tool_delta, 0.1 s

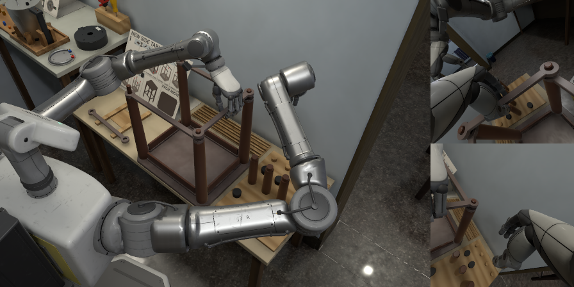R 223 799 878, 0 100 0, 24 0 97, 52, tips 13 16 134, 25 85 135, 7 85 135, -11 85 132. L 31 831 902, -1 100 -1, -71 0 70, 18, tips 16 -32 134, 24 -66 136, 7 -65 136, -11 -64 131. Base. Camera 1218, 0 74 67, 100 0 0

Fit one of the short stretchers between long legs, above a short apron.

R500499499500500500501t500500500i500499500m500501500r500500500 L509528476500500494514t499507500i500491500m500491500r500490500 B500500500
